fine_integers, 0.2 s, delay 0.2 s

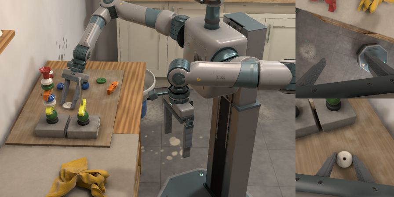R 653 -299 889, 43 31 -85, 60 -80 0, 55. L 444 477 1148, 0 0 -100, 0 -100 0, 128. Base. Camera 968 1493 2018, -32 -79 -52, -92 38 0
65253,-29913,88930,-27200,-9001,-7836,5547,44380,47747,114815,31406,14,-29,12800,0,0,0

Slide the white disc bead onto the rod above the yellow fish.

65212,-29849,90637,-27207,-9002,-7812,4216,44354,47746,114827,31411,14,-20,12800,5,5,3
